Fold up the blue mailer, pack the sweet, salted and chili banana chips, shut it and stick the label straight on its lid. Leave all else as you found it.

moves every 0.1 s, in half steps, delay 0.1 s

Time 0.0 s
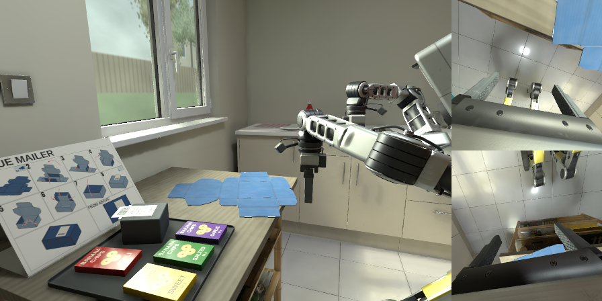C512 R622557499500600500471500404110e687512527 L561578437500600500530500596110e579534368

hold
R500496500 L500496500
R500488500e500488500 L500488500e500488500
R500474500e500474500 L500474500e500474500
R500462500e500462500 L500462500e500462500
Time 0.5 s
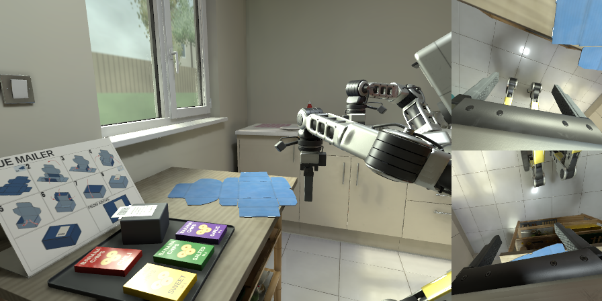C512 R622554499500600500471500404110e687509527 L561575437500600500530500596110e579531368

R500454500e500456498 L500454500e500456500
R500448500e500454498 L500448500e502452502
R500452500e500456498 L500452500e502456502
R500458500e500460500 L500458500e500460500
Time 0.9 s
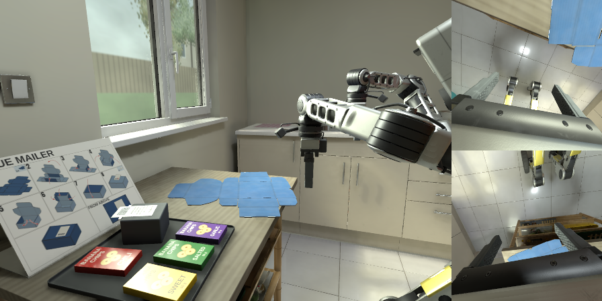C512 R622544499500600500471500404110e687500527 L561564437500600500530500596110e579521368

R500462500e500460502 L500462500e500462500
R500462500e500460502 L500460500e500460500
R500460500e500458500 L500460500e500458500
R500458500e500458500 L500458500e500458500
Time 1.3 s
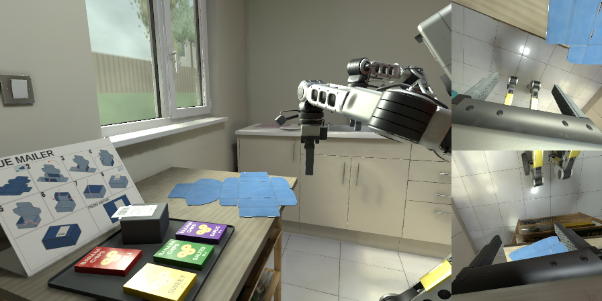C512 R622535499500600500471500404110e687491527 L561556437500600500530500596110e579513368

R500458500e500458500 L500458500e500458500
R500458500e500458500 L500458500e500458500
R500458500e500458500 L500458500e500458500
R500460500e500458500 L500460500e500458500
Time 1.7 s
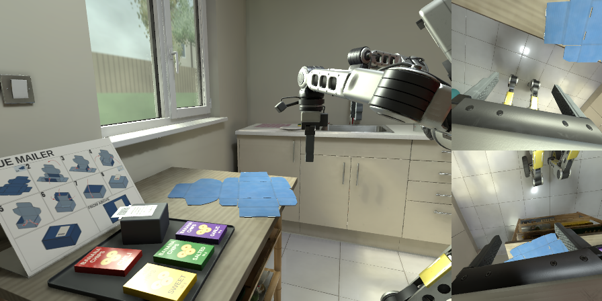C512 R622527499500600500471500404110e687484527 L561548437500600500530500596110e579506368

R500460500e500458500 L500460500e500458500
R500462500e500458500 L500462500e500460500
R500468500e500462502 L500468500e498464498
R500480500e500474504 L500480500e498474498
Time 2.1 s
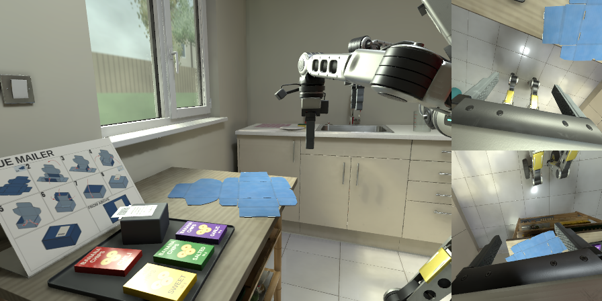C512 R622519499500600500471500404110e687475527 L561539437500600500530500596110e579497368

hold
L500500500
hold
hold
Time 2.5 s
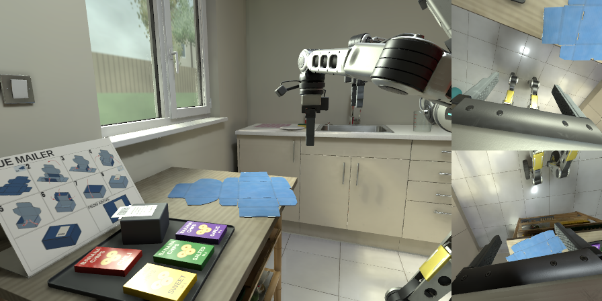C512 R622517499500600500470500404110e687472527 L561538437500600500530500596110e579494368

hold
L526524476502484500497
L553548453504466500482
L564560442504460500500
L562558444504460498489
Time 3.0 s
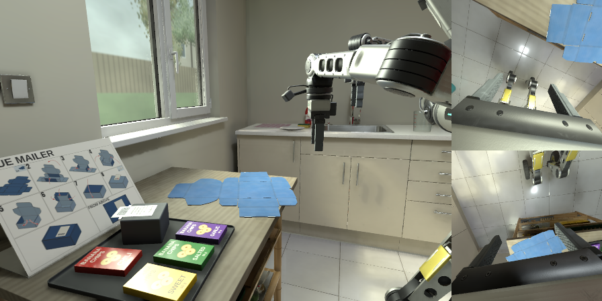C512 R622517499500600500471500404110e687472527 L566543432499600501518499598092e579495361

L564558446504460498500
L564558444506458499500
L564560442506458499500e515516433
L559554448504462498500e515512445
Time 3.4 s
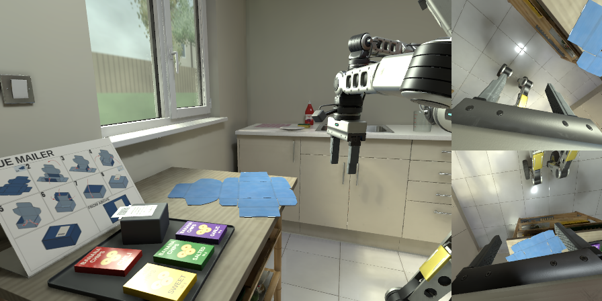C512 R622517499500600500471500404110e687472527 L581557419498600506484494599081e581500342

L537532468502478498500
hold
hold
L500500502498500500500
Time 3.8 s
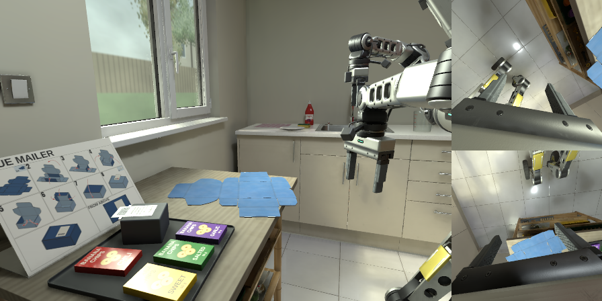C512 R622517499500600500471500404110e687472527 L588563413498600507471493595081e582501337

hold
hold
hold
R500500502500502500500
R501500506500506502500
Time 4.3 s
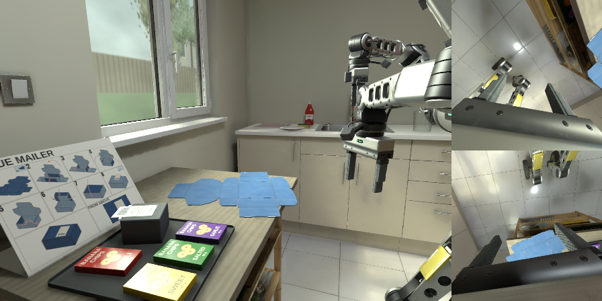C512 R622517499500600500470500404110e687472527 L588563413498600506471493595081e582501338

R503498514500512502500
R504498520498518502500
R505500527498524504500e524508504
R509502533497530506500e530510503
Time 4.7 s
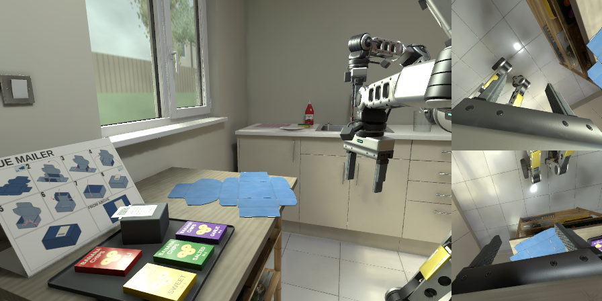C512 R622517502498600499461498408110e691473528 L588563413498600506471493595081e582501338

R510502539495536506500e533516507
R512504543493542505500e533522509
R513506548493546505500e537526510
R515510550491550505500e537530512
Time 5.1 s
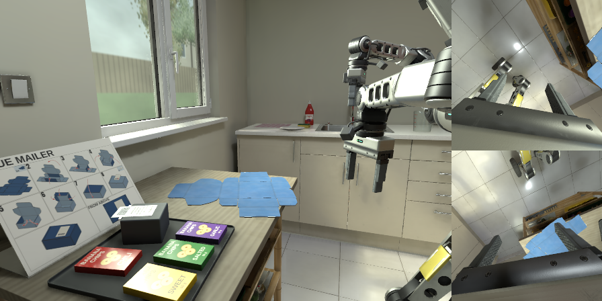C512 R624518509494600497440494420110e696477530 L588563413498600506471493595081e582501338

R517514550489552505500e539534512
R517520550487554505500e537540514
R518526546483556504500e535546513
R516534544482556502500e531550515
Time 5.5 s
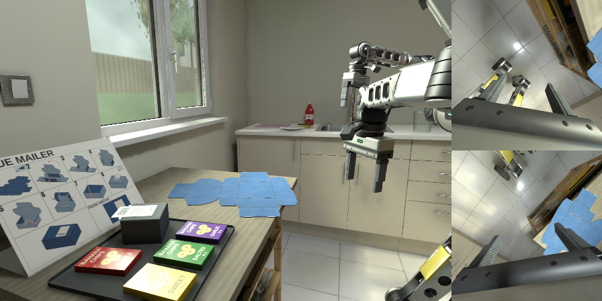C512 R628521520488599492415485450110e704484532 L588563413498600507471493595081e582501338

R512540539480556500500e523554516
R507544535478556496500e514556517
R501548526478556494500e508556517
R496552518477552494500e500560518
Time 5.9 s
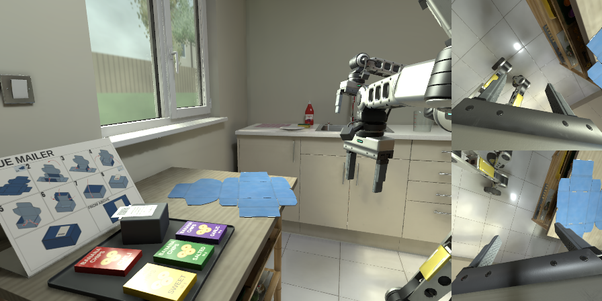C512 R630529529482597483402480492110e709496536 L588563413498600506471493595081e582501338

R491554511477550492500e494558518
R485556505479546488500e484558519
R478554496479544486500e478554518
R473552489481540484500e468550519
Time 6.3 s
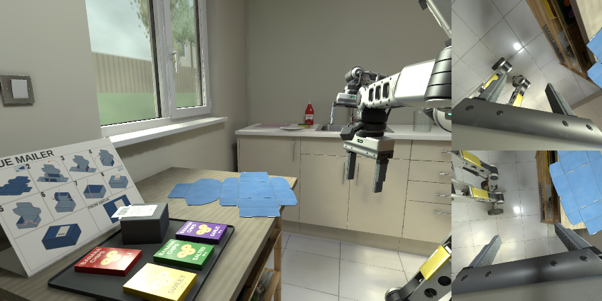C512 R628542531480594473407491535110e707512541 L588563413498600507471493595081e582501338

R469550485486538483500e462542518
R466546479488536481500
R464542476492532481500
R464538474496530480500e451520511 Le502500500
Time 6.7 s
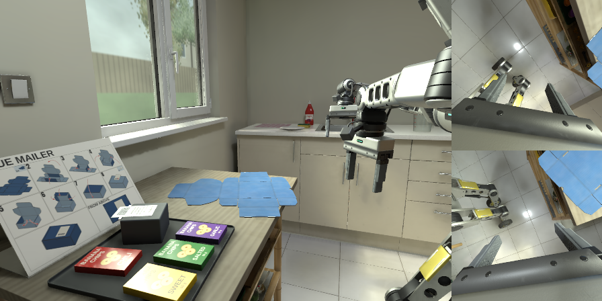C512 R621552527484593467421508560110e698520544 L588563413498600506471493595081e582501338

R464532476500528480500e451512511
R462528476502530480500e447502509 Le500500502
R466526477506528480500e449500507
R474518483510526483500e455492504 Le500500498
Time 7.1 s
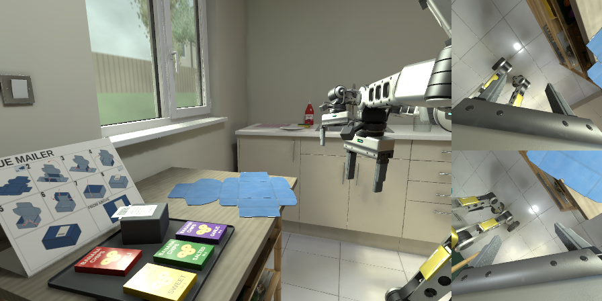C512 R613559523491595470437518575110e687521546 L588563413498600506471493595081e582501338

R477516486512522485500e460490500
R477512490511522487500e464484500 Le500500500
R481510492513520489500e468484499
R484506498513518491500e470480497
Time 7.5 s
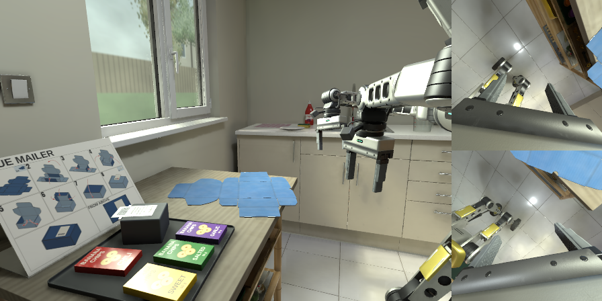C512 R608562520498598479453518586110e679518546 L588563413498600506471493595081e582501338

R488504499513518493500e476484498
R488502501513516493500e480484498
R490502503511512495500e478482496
R492500503510510497500e484482496
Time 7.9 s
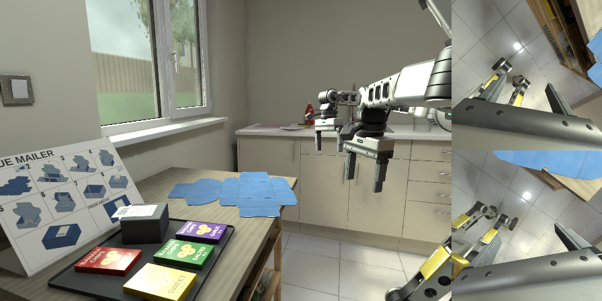C512 R606563520501599488465511593110e674514545 L588563413498600506471493595081e582501338

R496500504508508499500
R498500502504506498500
R498502502502504498500
hold
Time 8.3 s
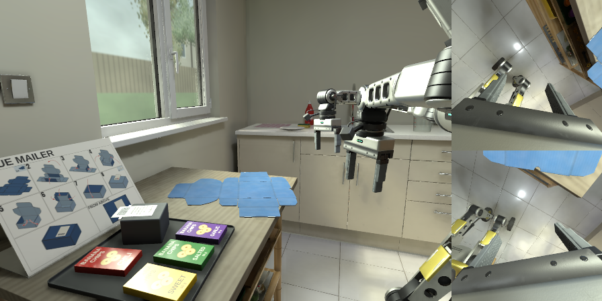C512 R605563520502600493470507595110e672513545 L588563413498600506471493595081e582501338

R500500500
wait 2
B502500500
B509500503
R500500500 B521500507
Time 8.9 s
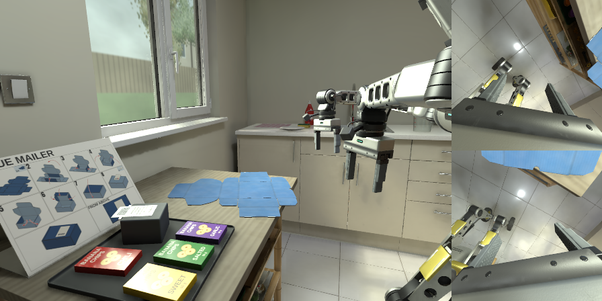C512 R604563521502600493470507595110e671513545 L587563413498600506471493595081e581501338

B534500511
B546501515
B555501518
B561501519
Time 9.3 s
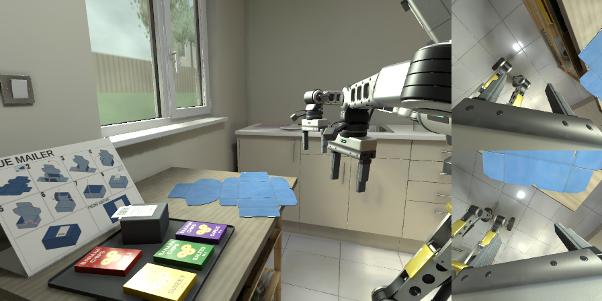C512 R585563522502600493467507594110e648513550 L572563414498600506467493594081e567501339

B564501520
B563501520
L500500498 B559501519
B553501517
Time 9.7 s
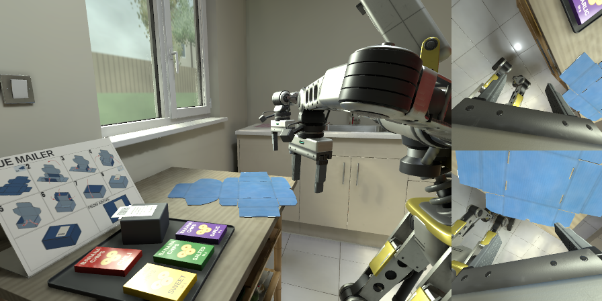C512 R552563524503600494461507592110e614513555 L546563415498600506461493592081e545501340

B544501515
B533501511
B521500507
L502498500 B508500501
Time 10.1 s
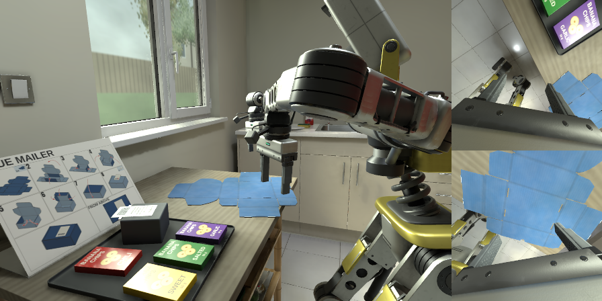C512 R531563523503600494458507590110e594513557 L529563415498600506458493590081e533501339

B503500491
B506500477
B512499463
L496502504 B517499450
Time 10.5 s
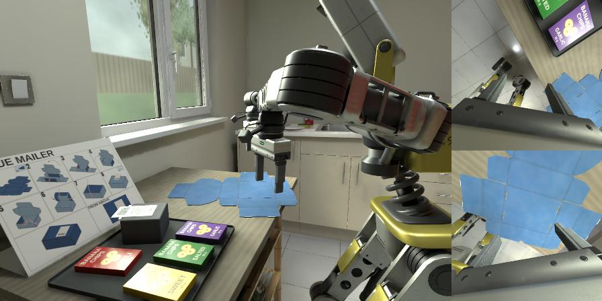C512 R532563526503600494460507591110e597513558 L527563417497600506460493592081e529501342

R502500502 B520499439
B522499432
B523499428
B524498427
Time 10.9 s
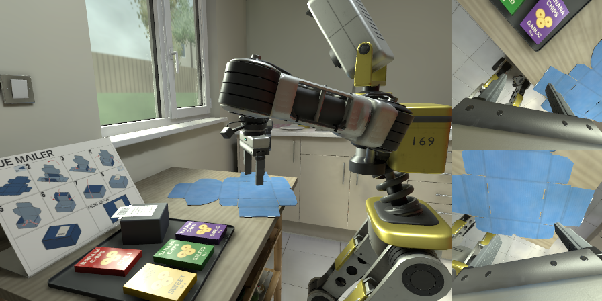C512 R544563544502600493479507598110e617513562 L518563438499600507479493598081e502501367

B523498430
B521499436
L502500500 B517499445
B513499457
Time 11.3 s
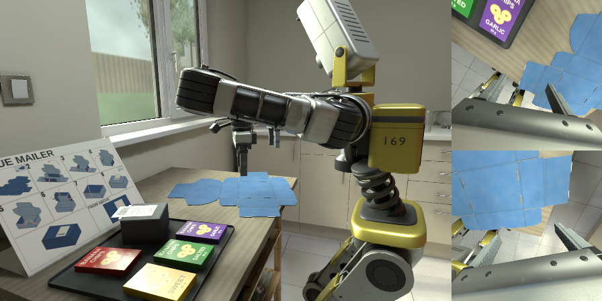C512 R560563558500600493499507600110e634513562 L512563461500600507500493600081e483501393

B509500471
R500500500 L500500498 B505500486
R496500498 L498500496
hold
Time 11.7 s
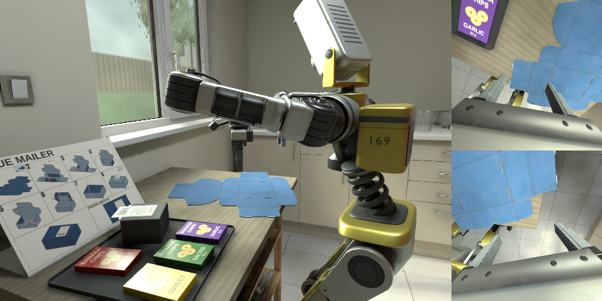C512 R566563563500600493507507600110e638513561 L512563469501600506507493600081e479501401

R500500500
hold
hold
R488546497500500500483 L541522516
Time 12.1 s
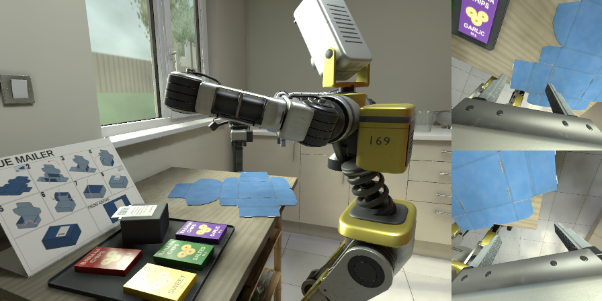C512 R566563563500600493507507600110e638513561 L512563469501600507507493600081e479501401

R477590492500500500470 L579546532
R471612493 L596556542
R473608493 L597554540
R483602492 L597552538e531512614
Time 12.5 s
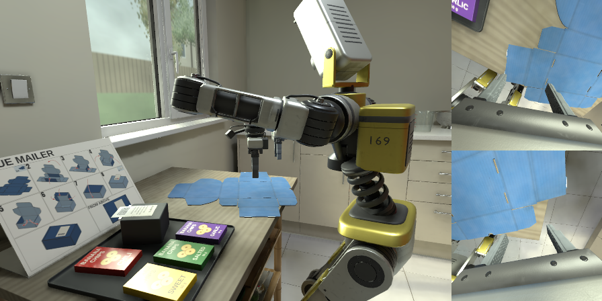C512 R560584561500600493507507600080e632519563 L530573476500600506507494600081e481504422

R492592495 L597554540
R498558500 L597554540
L591556537
R500500500 L562570524502498500500
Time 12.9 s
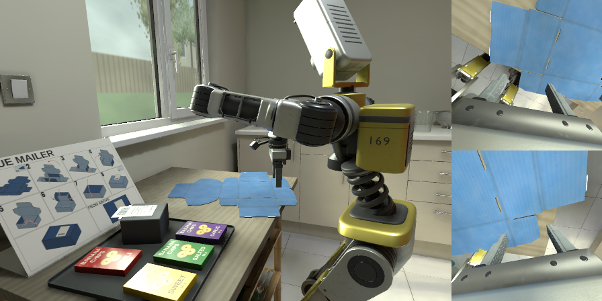C512 R560597561500600493507507600080e629523563 L549584484500600506507494600081e489507440

L529580513
L508556505
L502522502
L500504500
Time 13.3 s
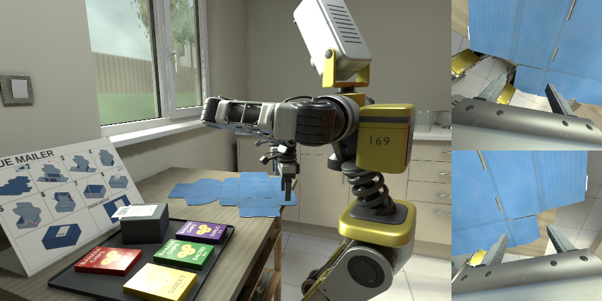C512 R560597561500600493507507600080e629523563 L555597486500600507506493600081e495516451

hold
hold
R500520496 L500520504
R501540492e490506501 L501538508
R501538494500498500500 L503536506
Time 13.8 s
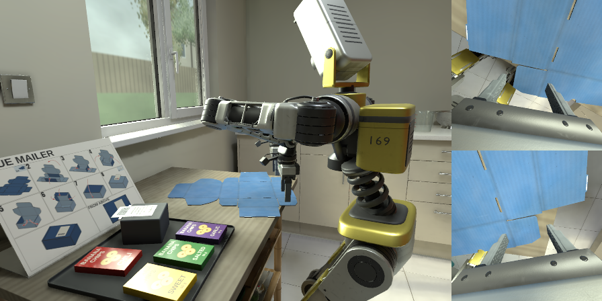C512 R560598560499600493507507600080e629523563 L555598487500600507506493600081e495518451

R500522498 L502522504
R500510498 L500510500
hold
L500500500
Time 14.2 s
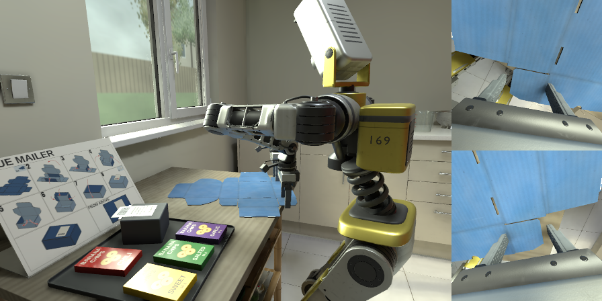C512 R560604560499600494506506600080e628524563 L555604487500600507506493600081e496521452

hold
R500504496 L500500504
R499504486 L501500514
R498500476 L502498522
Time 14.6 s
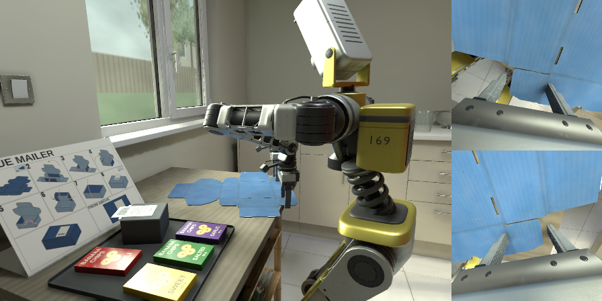C512 R559604559499600494506506600081e628524563 L555604489500600507506493600081e497521453

R498494476 L500490518
R499486486 L501484510
R499480486 L501478512502500500497
R500480484 L499478514
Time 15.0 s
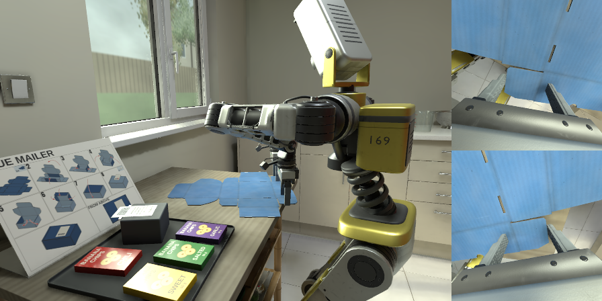C512 R559601557500600495506505600081e628523563 L556601490500600505506495600080e497520454

R500488480496506500500 L489484511504506498500
R502496476496512500500 L476494504504512498500
R503502472496514500500 L466498499504516500500
R501502468494518501500 L460500498506518501500
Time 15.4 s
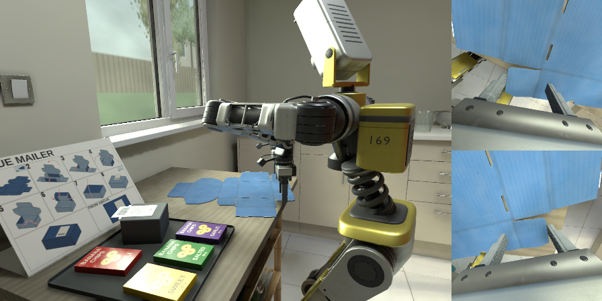C512 R560599554499600496513504599082e629523563 L552599489501600505513495599080e494518450

R501502466494520501500 L456500496506520499500
R500502464494522499500 L452500497504522498500
R498502460494522499500 L448498497504524500500
R496502457494524501500 L446498497506526501500
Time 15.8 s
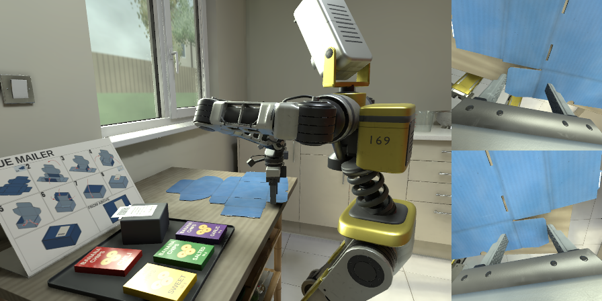C512 R560599550499600496527504596082e629523563 L543600487502600504526495596080e490517444

R494502457494524501500 L446500499506526499500
R492502457496524502500 L446500501504524498500
R490502457496524502500 L447500503504524498500
R490502457494522501500 L449498503504524498500
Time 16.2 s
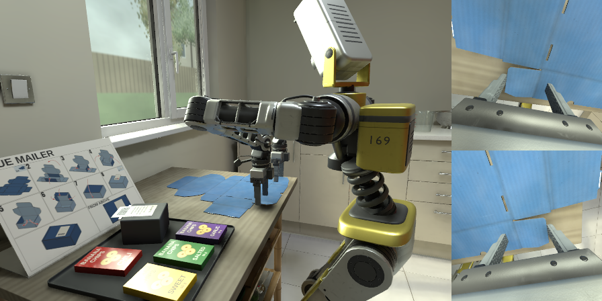C512 R559599543497600496546504589082e627524564 L529600484503600504545495589080e484515433

R488502461494520501500e484496502 L455498506506522499500
R488502463494520501500 L459500506506520499500
R487500467496516504500 L465500509504518498500
R487500469496514504500 L473500509504516498500
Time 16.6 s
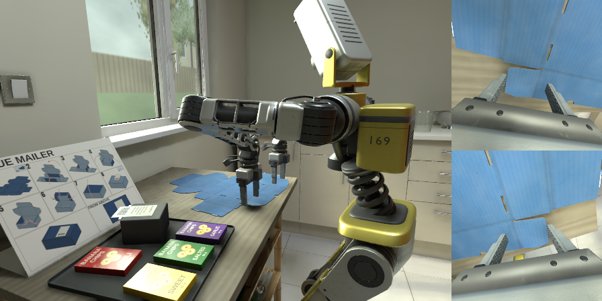C512 R558600538497600496557504582082e624523564 L521600484503600504557495582080e482515428

L487498509
R491500485
hold
L505500509
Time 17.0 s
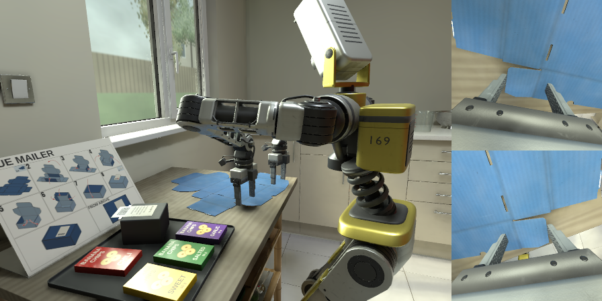C512 R557599536497600497561504579082e623523564 L517599484503600503561495579080e481514426

hold
R491492485498500500500 L509492513502502500500e507490515
R488484483502500498500 L512484517498502502500
R486482481502500498500 L514482519498500502500
R488486483500498500500 L513486515500500502500
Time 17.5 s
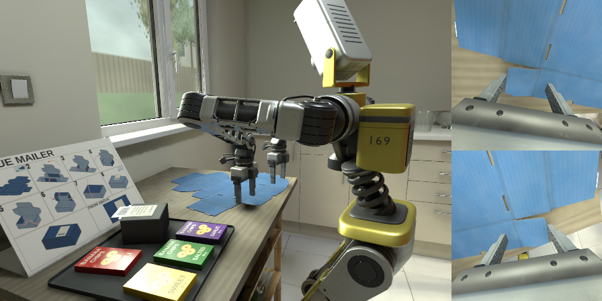C512 R557598535499600499562501579082e620523564 L518598484501600501561499579081e482512428

R500492500493498505500 L498492500506500497500
R514504517489500509500 L486502483511500491500
R518528522489500507500 L482528476511500491500
R511546513493500505500 L491546485
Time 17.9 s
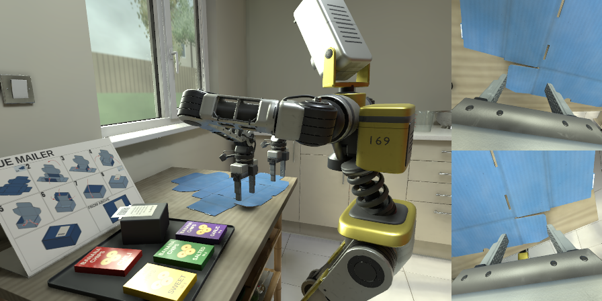C512 R558597536497600497561504579080e625523564 L516596483503600503561496579079e480513424

R498538498 L502540502504500498500
R487516487498500502500 L511520515502500498500
R486494483496500504500 L509506511
R489476487493500505500
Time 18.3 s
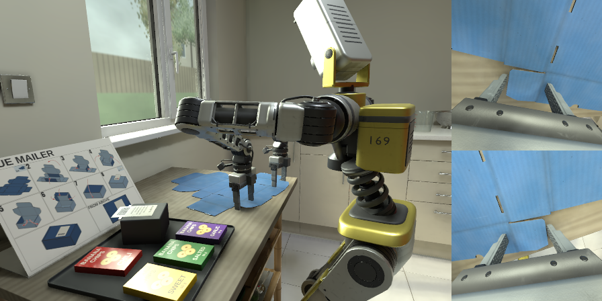C512 R558603536496600494561507579080e624525564 L517603483504600506561493579079e480516425

R488462483485500513500 L504498504
R484456480476500520500
R480456474474500522500
R475462467474498520494
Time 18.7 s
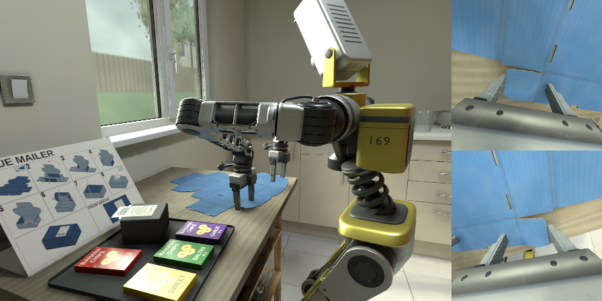C512 R556596534489598485561518577081e629524563 L517604483504600505561494579080e481517425

R473476465476498518500 L504500504
R473488465476500520492
R475498465474500520500
R475508467474500520495e506510499
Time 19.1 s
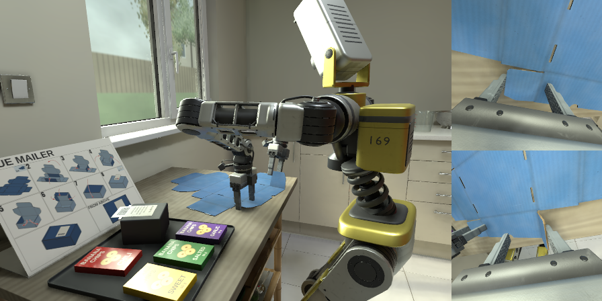C512 R551590527476592469556540573070e632525563 L517603484504600505561493579079e481517425

R478514474474500520500
R484518478476500518500
R488522483483500514500
R491524489487500511500 L500498502
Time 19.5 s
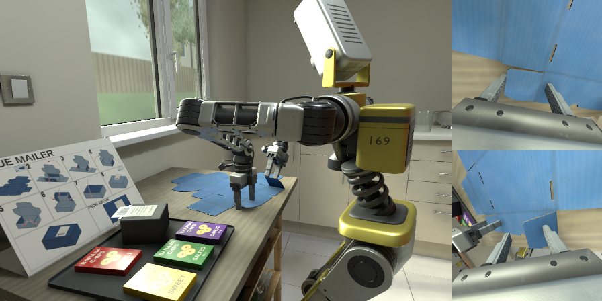C512 R546593521463579451548561563065e634529562 L517603484504600506561493579079e481517425

R495520493491500507500 L504488504502500498500
R498514498496502504497 L507474511507500495500
R500510498498500502500 L511464515517500488500
L514458517524500482500
